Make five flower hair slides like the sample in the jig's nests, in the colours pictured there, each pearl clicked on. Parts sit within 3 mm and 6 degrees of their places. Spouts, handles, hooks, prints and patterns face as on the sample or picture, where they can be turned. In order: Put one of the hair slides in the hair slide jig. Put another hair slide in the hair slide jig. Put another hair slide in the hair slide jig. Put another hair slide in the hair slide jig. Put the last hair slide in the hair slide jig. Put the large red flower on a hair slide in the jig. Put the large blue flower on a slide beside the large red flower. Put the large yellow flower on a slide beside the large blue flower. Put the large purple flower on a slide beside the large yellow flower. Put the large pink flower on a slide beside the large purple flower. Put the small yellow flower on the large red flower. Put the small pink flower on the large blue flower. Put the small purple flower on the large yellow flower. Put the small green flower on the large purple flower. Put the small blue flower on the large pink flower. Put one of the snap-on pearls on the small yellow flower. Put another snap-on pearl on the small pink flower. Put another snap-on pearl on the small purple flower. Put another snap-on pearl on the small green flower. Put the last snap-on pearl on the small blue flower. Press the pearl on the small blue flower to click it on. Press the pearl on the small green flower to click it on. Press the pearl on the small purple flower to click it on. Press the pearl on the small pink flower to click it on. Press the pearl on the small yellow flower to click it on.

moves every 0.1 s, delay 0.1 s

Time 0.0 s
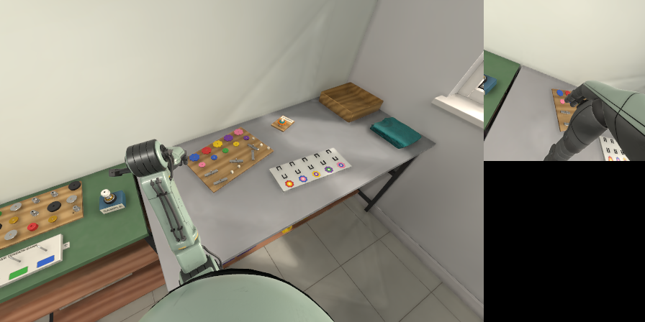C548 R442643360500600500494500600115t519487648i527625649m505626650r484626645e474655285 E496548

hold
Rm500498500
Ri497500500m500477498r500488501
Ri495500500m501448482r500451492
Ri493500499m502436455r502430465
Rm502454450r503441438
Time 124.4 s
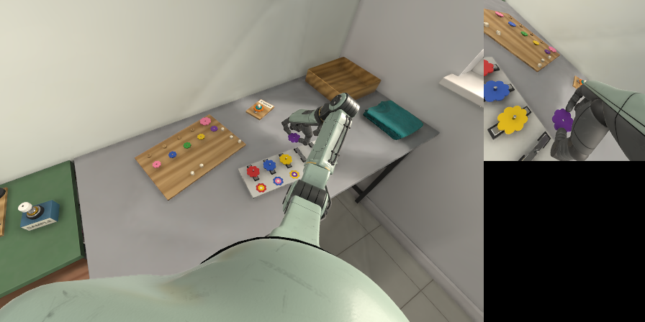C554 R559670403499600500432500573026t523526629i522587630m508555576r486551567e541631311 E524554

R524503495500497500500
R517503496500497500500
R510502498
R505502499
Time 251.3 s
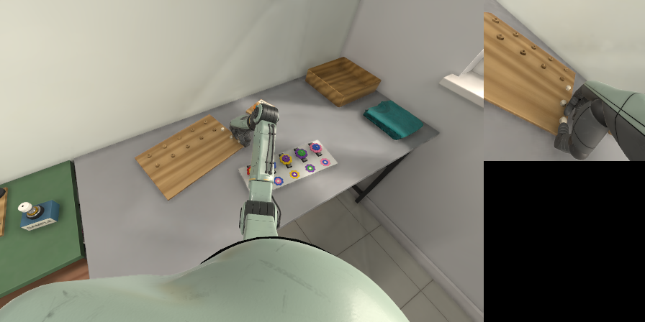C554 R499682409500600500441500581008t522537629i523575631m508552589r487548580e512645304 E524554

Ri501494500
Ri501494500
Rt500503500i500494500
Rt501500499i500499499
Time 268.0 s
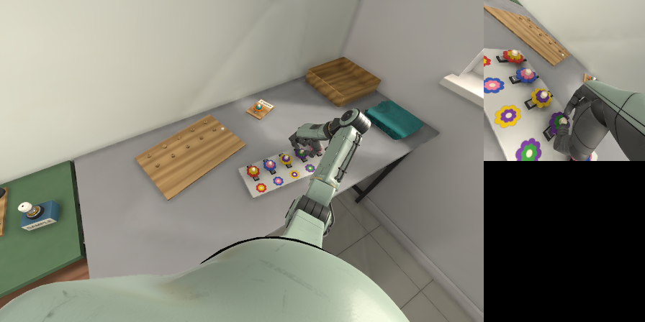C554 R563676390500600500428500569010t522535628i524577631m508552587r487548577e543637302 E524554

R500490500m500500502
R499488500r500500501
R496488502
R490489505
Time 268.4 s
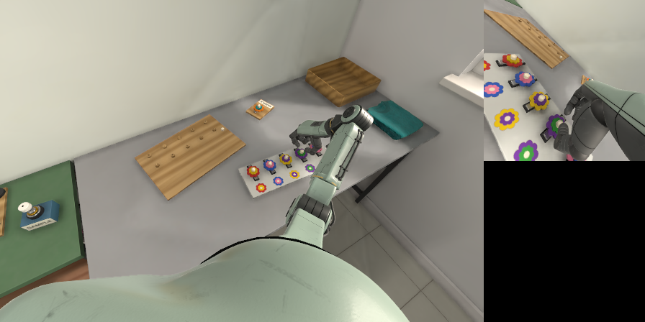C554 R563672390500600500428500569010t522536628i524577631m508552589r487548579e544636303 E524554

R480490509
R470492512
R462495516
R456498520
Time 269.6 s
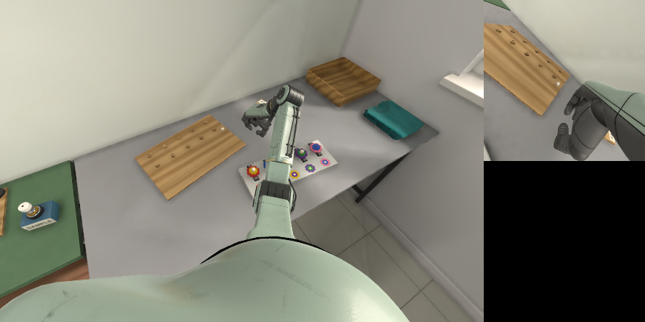C554 R512670413500600499427501569010t522536628i524577631m508552589r487548579e521635314 E524554

R454506520
R456507519
R461507517
R468507514
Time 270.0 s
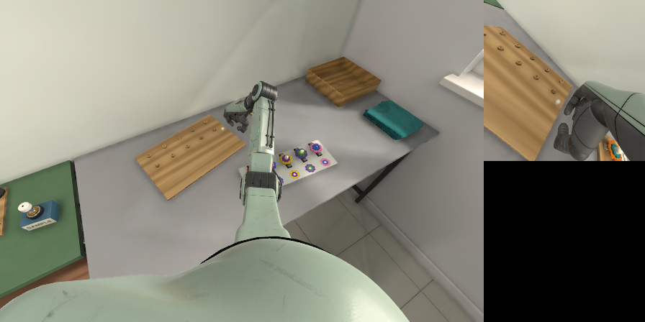C554 R492673422500600499427501569010t522536628i524577631m508552589r487548579e512630320 E524554

R476505511
R483504508
R489503505
R493503503
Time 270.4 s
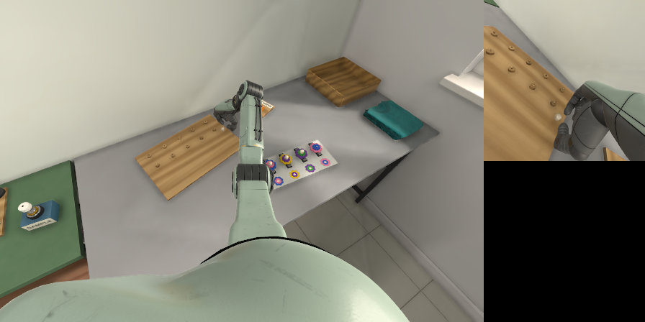C554 R482675426500600500427500569010t522536628i524577631m508552589r487548579e507626323 E524554

R497503501
hold
hold
hold
R500500500
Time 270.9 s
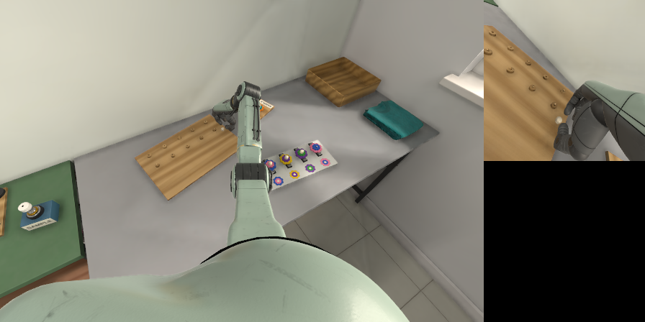C554 R481676427500600500428500569010t522536628i524577631m508552589r487548579e506626324 E524554

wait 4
R498503501
R495505502500501500500
R495507502
R497508502
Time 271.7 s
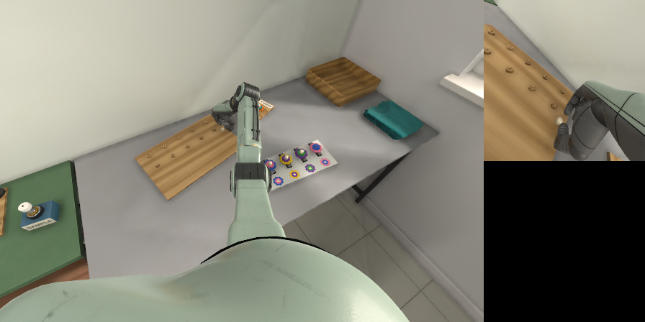C554 R480677427500600500428500569010t522536628i524577631m508552589r487548579e505625324 E524554

R499508501
R500507500
R500505500
R500503500
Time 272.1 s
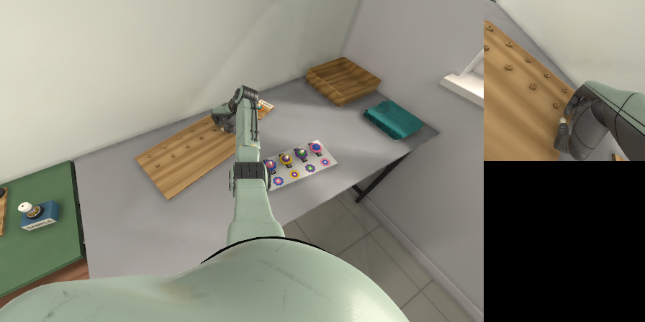C554 R479681428500600500428500570010t522536628i524577631m508552589r487548579e505625324 E524554

hold
hold
hold
Rt500503500i500496500
Rt500504500i500495500
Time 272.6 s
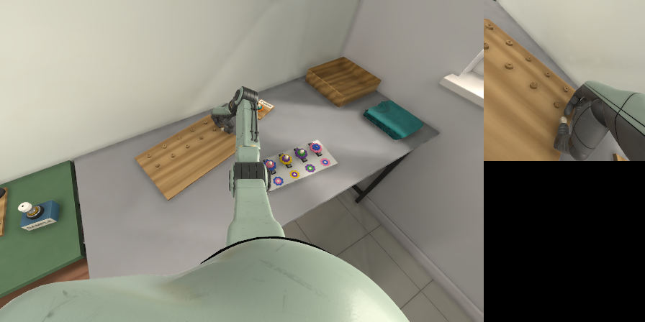C554 R479682428500600500428500570010t522536628i524577631m508552589r487548579e505625324 E524554

Ri500495500
Ri501495500
Rt500502500i501495500
Ri501495500
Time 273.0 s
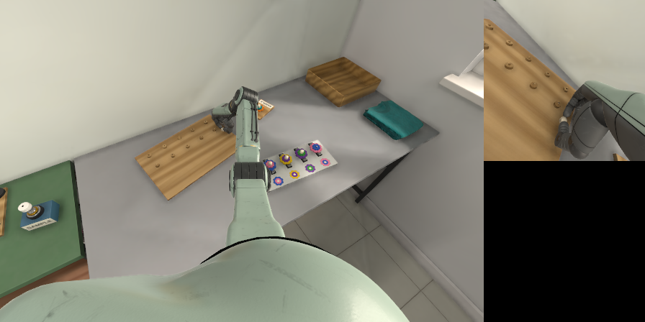C554 R479682428500600500428500570002t522540628i524571631m508552589r487548579e505625324 E524554

Rt500503500i500495500
Rt500500499i500499499
Rt500502499i500497498m500500499r500501499
Rt501505497i501495496m500500496r500500496
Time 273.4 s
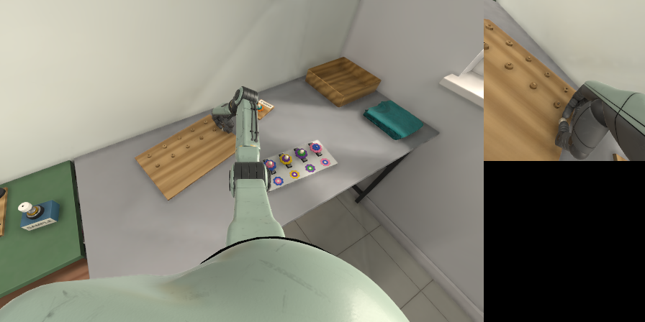C554 R479681428500600500428500570001t522540629i524568632m508552589r487548579e505625324 E524554

R500498500i501495497
R500493500t501507497i501494497m500500496r500500496
R502489499m500500496r500500497
R506486498m500500496r500500497
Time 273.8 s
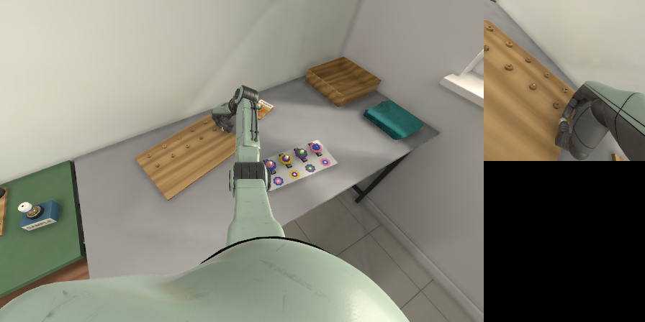C554 R479680428500600500428500569001t522540629i525568630m508552584r487548575e505625324 E524554

R514485496m500500496r500501497
R525484494
R536486490m500500496r500501497
R545489487
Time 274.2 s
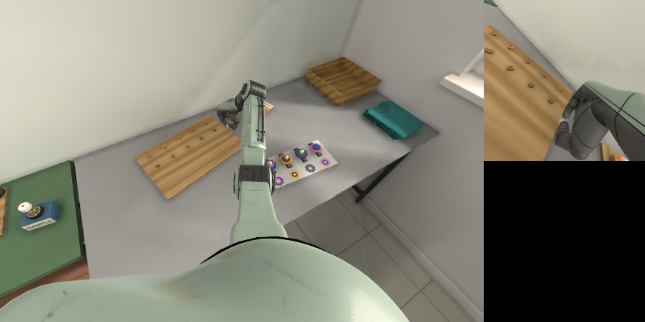C554 R487673425500600500428500570001t522540629i525568631m508552580r487549571e508627323 E524554

R550491486m500501497r500501497
R552493485
R552495485
R553497485i501494498m500501499r500501499
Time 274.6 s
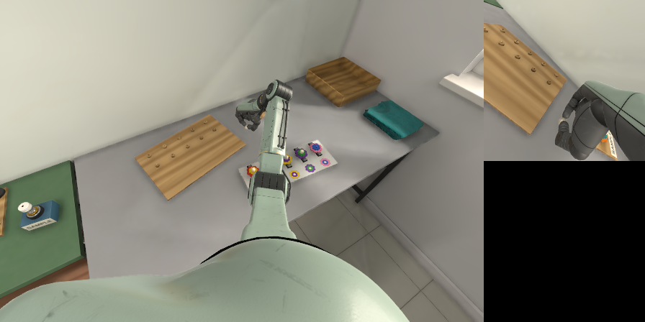C554 R509669419500600501428499570001t522540629i525568631m508553576r487550568e518630319 E524554

R553498485
R553499485
R552499485
R552500486
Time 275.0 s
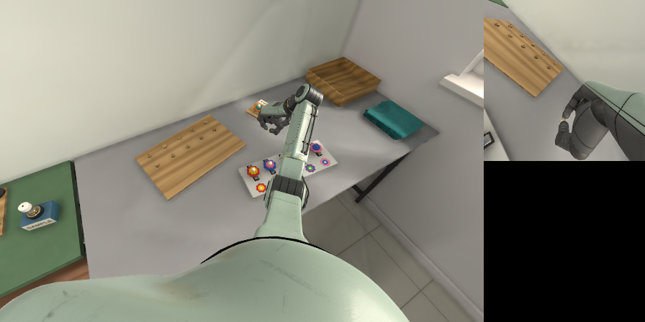C554 R532669412500600500428499570001t522540629i524567631m508554575r486551567e529631316 E524554

R552501486
R552501485
R552501485
R552502485
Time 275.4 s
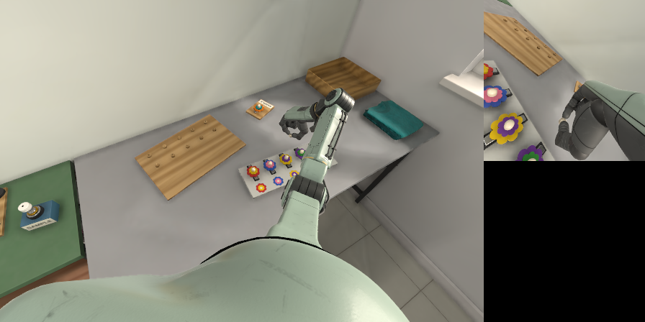C554 R555669406500600500428500570001t522540629i524567631m508554575r486551567e540628313 E524554

R547503487
R541504488
R532503491
R524503493
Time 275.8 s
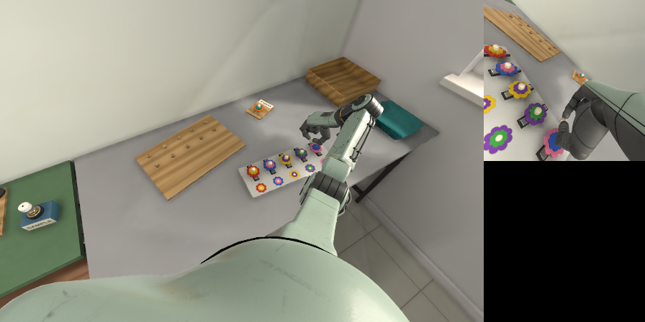C554 R575671400499600500428500569001t522540629i524567631m508554575r486551567e551623312 E524554

R517503496
R510503497
R506502499
hold
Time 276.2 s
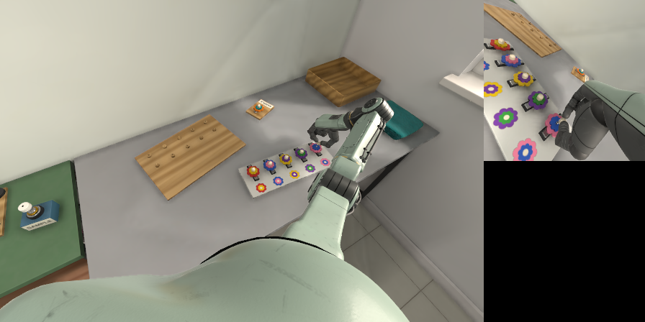C554 R581672398500600500428500569001t522540629i524567631m508554575r486551567e556619312 E524554

R500501500
hold
hold
hold
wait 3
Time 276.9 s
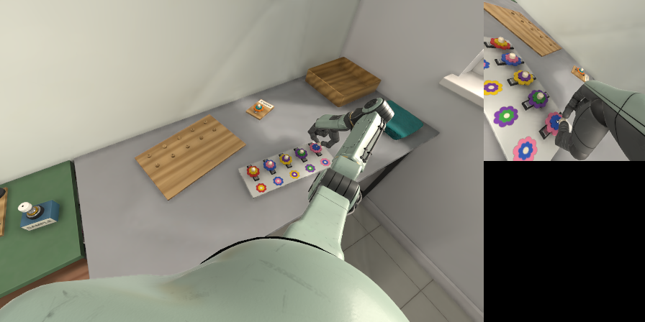C554 R582672398500600500428500570001t522540629i524567631m508554575r486551567e556619312 E524554

R498501499
R495503499
R495504500
R498504501
R500504500
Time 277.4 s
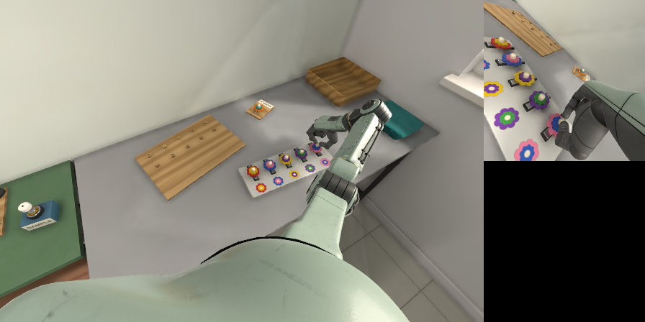C554 R580673398500600500428500570001t522540629i524567631m508554575r486551567e555620311 E524554

R500503500
R500503499
R500504500
R500504500
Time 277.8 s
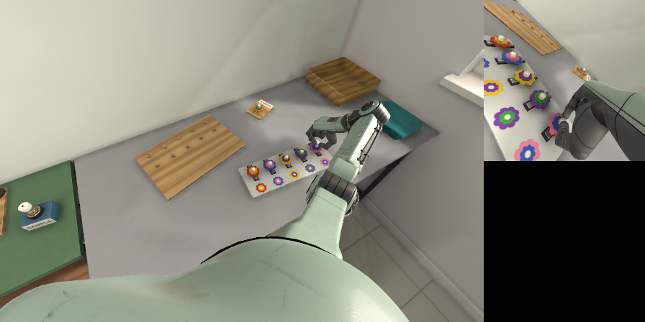C554 R580675398500600500428500570001t522540629i524567631m508554575r486551567e555621311 E524554

R500503500
R500502500
hold
hold
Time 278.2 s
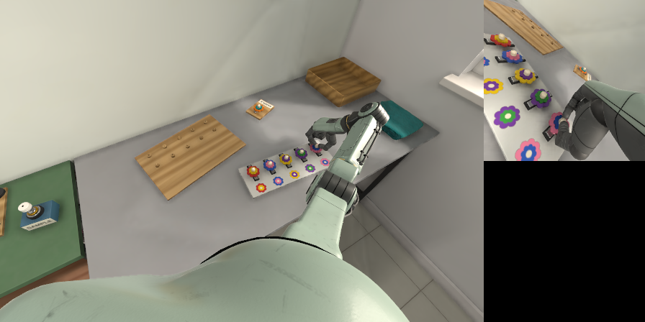C554 R580676398500600500428500570001t522540629i524567631m508554575r486551567e555621311 E524554

Rt500503498i500497498
Rt500501500i500499500
Rt500499500i500501500
Rt500499500
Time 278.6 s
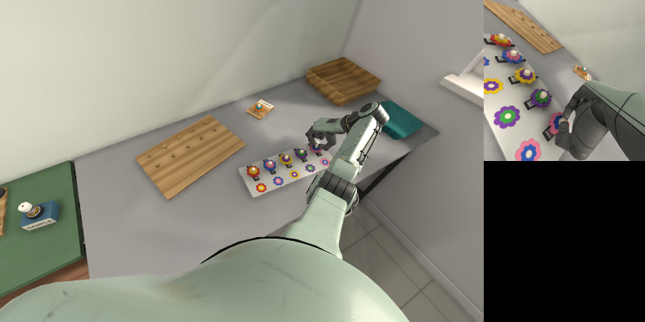C554 R580676398500600500428500570002t522540629i524567631m508554575r486551567e555621311 E524554

Rt500498500i500502500
Rt500498500i500502500
Rt500495500i499506500m500500501r500500501
Rt500495500i499508500m500499506r500498506
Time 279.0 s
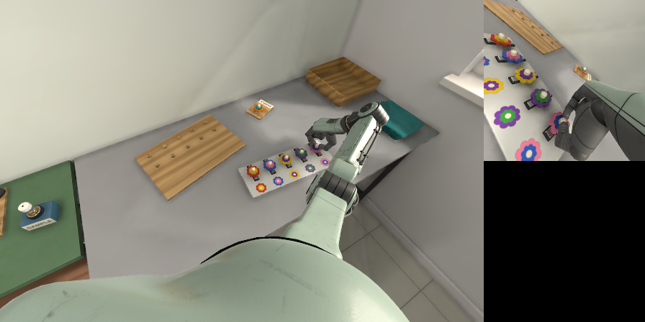C554 R580676398500600500428500570004t522538629i524569631m508554575r486551567e555621311 E524554

Rt500497500m500499507r500499506
Rt501500500m500500507r500499506
R500498500t500502500m500500507r500499506
R500495500m500500506r500499506
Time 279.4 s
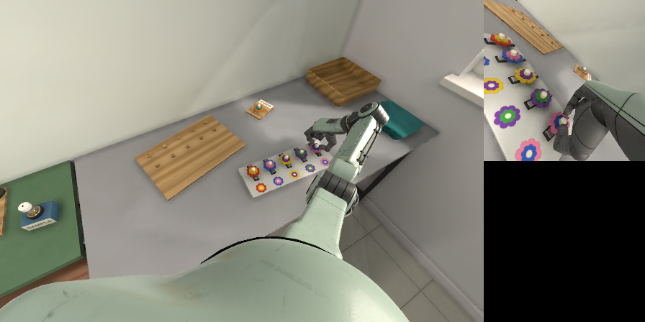C554 R580676398500600500428500570012t522534629i523577631m508553582r487550574e555621311 E524554

R500492500i500500499m500499505r500499504
R500490500
R500489500501500501500
R501490499502501503500
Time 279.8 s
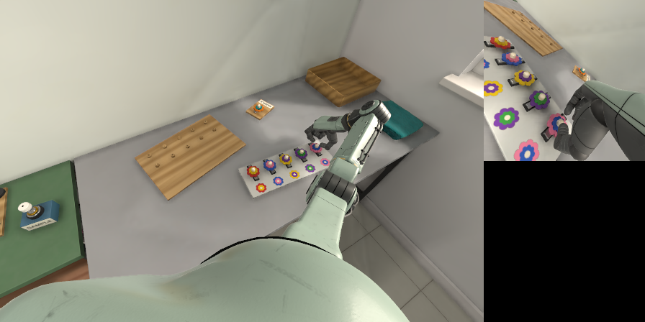C554 R580673398500600500428500570010t522536629i523577630m508552589r487548579e555621311 E524554

R502491498503503507500
R502490498505506511500
R503489498507507512500
R504489497508507512500
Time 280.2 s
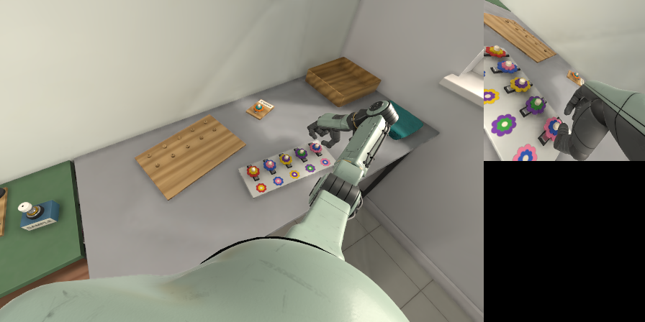C554 R580669398490599505432490573010t522536629i523577630m508552589r487548579e557622309 E524554

R503490497507507511500
R502493497506505509500
R501495499504503506500
R501497499503502504500
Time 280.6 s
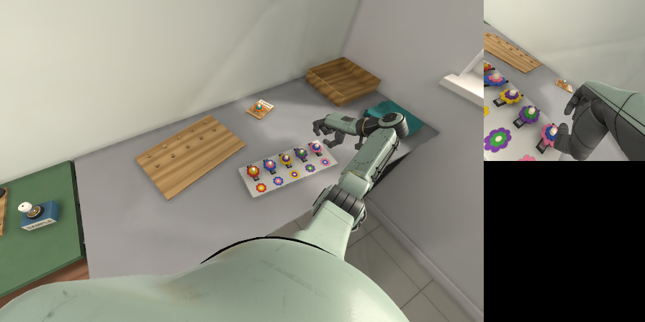C554 R581664397476596517442472577010t522536629i523577630m508552589r487548579e559626303 E524554

hold
R500500500501501501500
hold
hold
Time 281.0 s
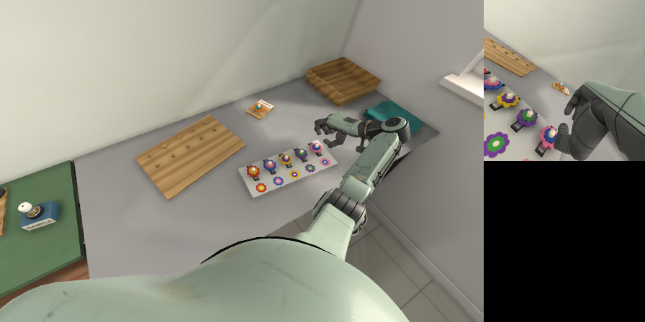C554 R581663397473594521445467577010t522536629i523577630m508552589r487548579e559627302 E524554

Ri500500501
Rt515507503i499508505m499502504r500500502
Rt542526500i496543510m498514538r500499519
Rt555547486i503573500m496565561r496530556
Rt542562469i511576482m498617533r492591555
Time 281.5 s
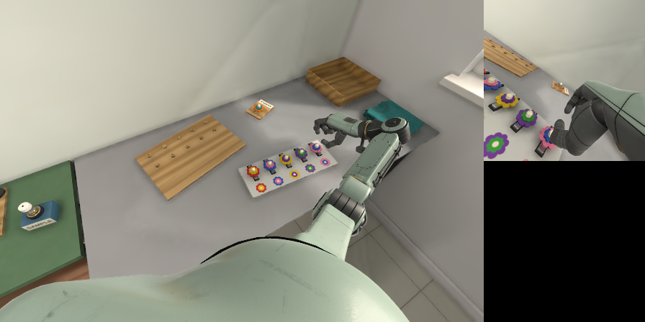C554 R581663397473594521446467577009t540544632i522591638m507553601r487547585e559627302 E524554

Rt509563460i511544481m500614491r492616519
Rt487545469i508516488r495593479
Rt485523484i504507493m501513490r499532483
Rt492504499i498493507m500490508r500506494
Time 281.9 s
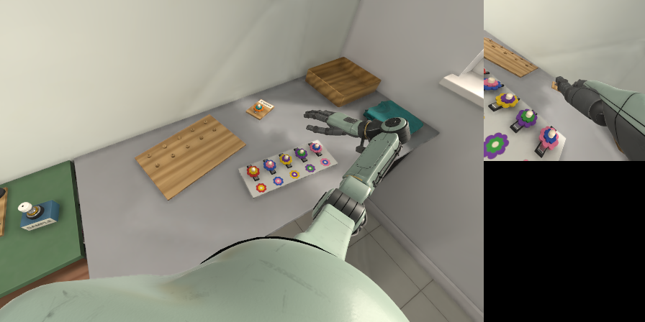C554 R581663397473594521446467577035t578617592i532665623m506679628r478660629e559627302 E524554

Rt498483511i490458528m499448524r501472517
Rt490465517i489418533m500396503r505415512
Rt476451511i494408518m502392459r508389471
Rt462447496i500434501m503432445r507419439
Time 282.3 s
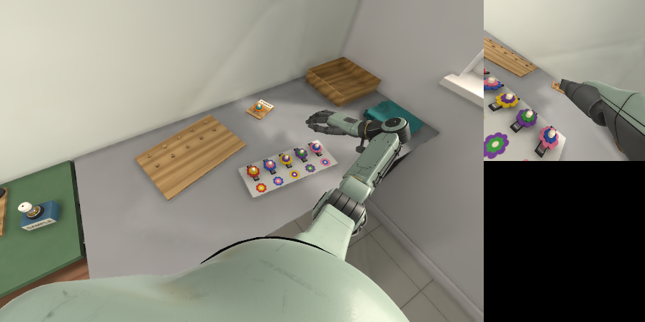C554 R581663397473594521445467577000t566607601i524625649m505620650r479630642e559627302 E524554

Rt472463495m502480463r504470447
Rt483480493m501497489
Rt493496497i501494498m500499493r500500494
Rt498499498i500496499m500500494r500500498
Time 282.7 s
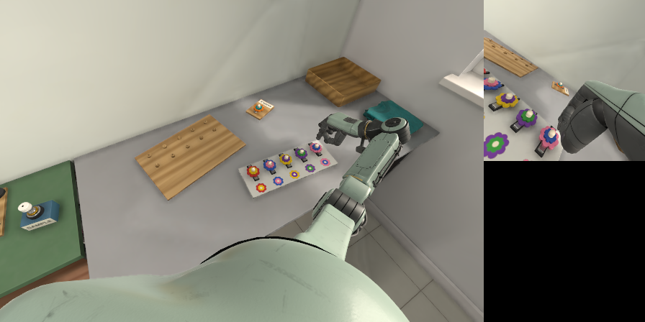C554 R581663397473594521445467577000t533556600i523563651m508553596r487549583e559627302 E524554

R500503500t498499499
R500506499i500498499
R500509499i500498500
R500510500
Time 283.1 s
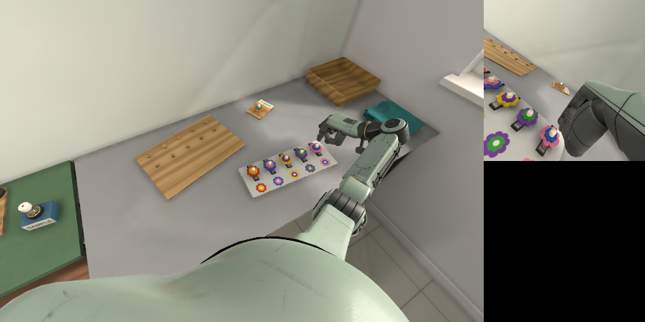C554 R581665397473594521445467577000t528553597i523558649m508553590r487549580e559627302 E524554

R500510501i500501500
R500510500
R500508500
R500507500
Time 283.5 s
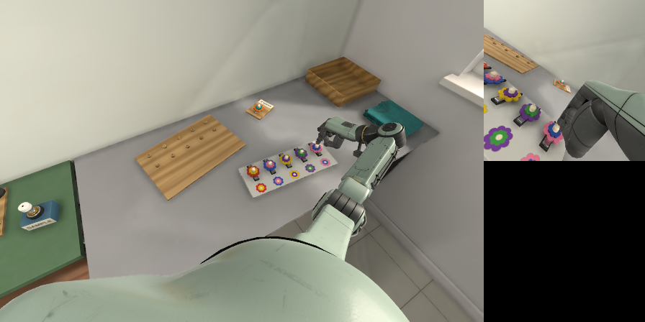C554 R581669397473594521445467577000t527553597i523557649m508553590r487549580e559627301 E524554

R500507500
R500509500i499502501
R500511500i499503501
R500514500499500500500
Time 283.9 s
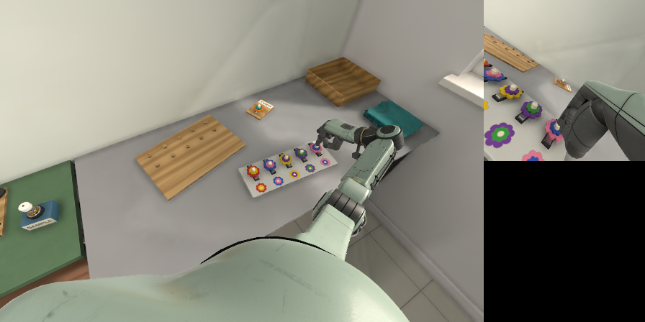C554 R581671397473594522446466577000t527552597i523556649m508553590r487549580e560627302 E524554

R500517500
R500519500
R499520500
hold
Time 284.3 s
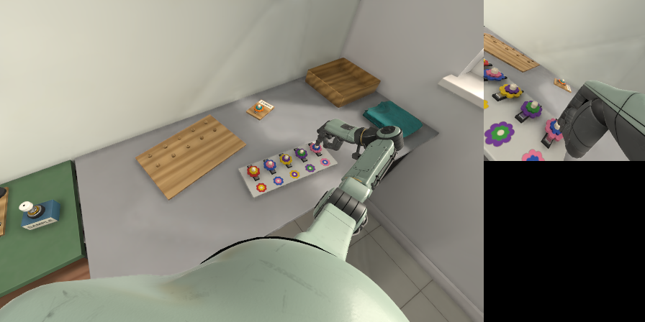C554 R582671398472594522445466577000t527553597i523558649m508553590r487549580e561626303 E524554

hold
R499514500
R499508500
R499502500
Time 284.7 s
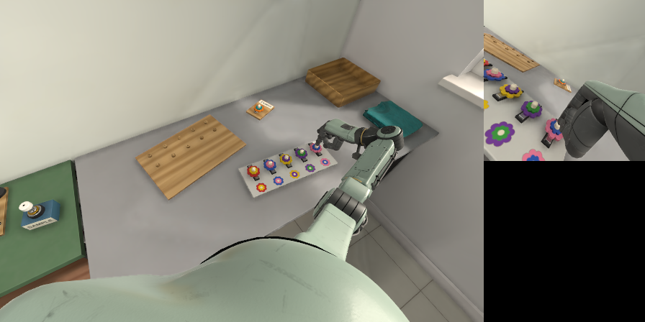C554 R582671398472594522446466577000t527553597i523558649m508553590r487549580e560626303 E524554

R498497500
R495492498
R490488496
R481490492i500499500
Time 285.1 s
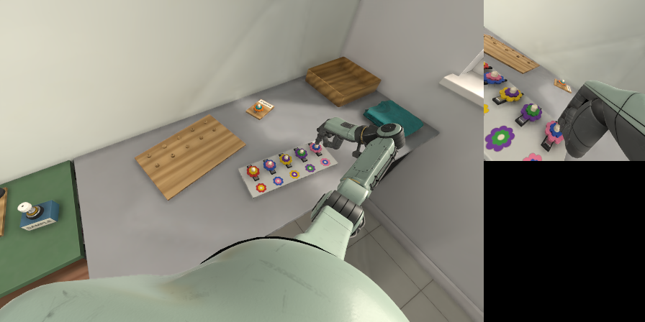C554 R580668396473594521446467577000t527553597i523559649m508553590r487549580e559628301 E524554

R473495488
R470500486
R472504487
R480508491
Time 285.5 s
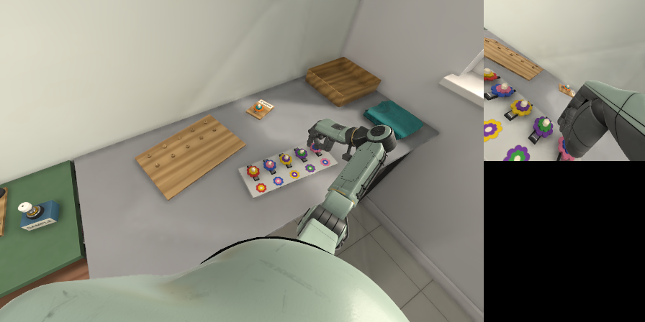C554 R569667391473594521446467577000t527553597i523558649m508553590r487549580e551638296 E524554

R489509495
R496508498
R499508500
R500508500
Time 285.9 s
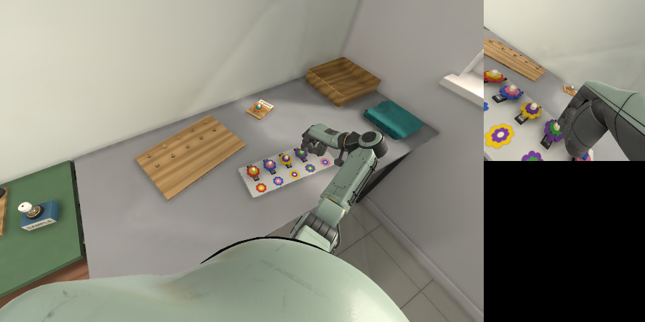C554 R564670389473594521446467577000t527553597i523558649m508553590r487549580e546643292 E524554

R500508500i500499500
R500511500
R500514500
R500517500i500501500
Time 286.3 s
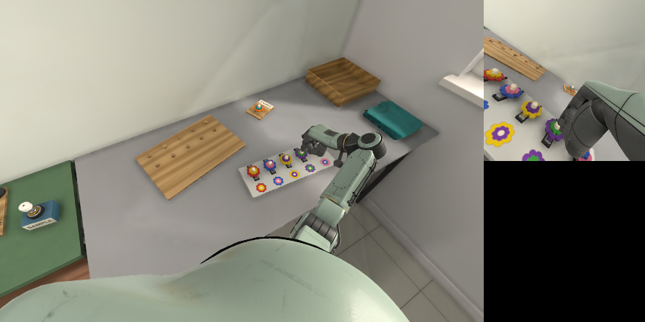C554 R565671390473594522446466577000t527553597i523557649m508553590r487549580e547643293 E524554

R500519500
R499520500
Ri499502501
Ri499503501
hold
